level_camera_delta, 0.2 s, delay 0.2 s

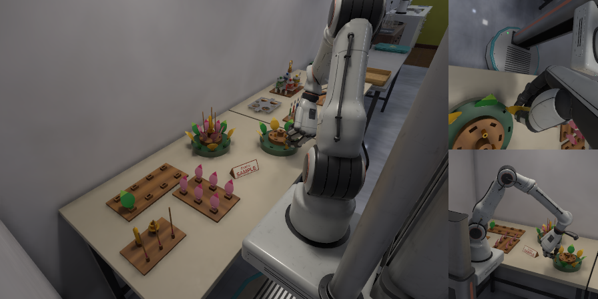R 287 595 927, -43 83 34, 16 44 -88, 0, tips 21 56 176, 33 76 178, 9 76 177, -14 60 79, -31 59 72. Base. Camera 698, 0 57 82, 100 1 0

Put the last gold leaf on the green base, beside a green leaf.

R500500509501499499500t501511497i499495498m500495498r500500500l501500500
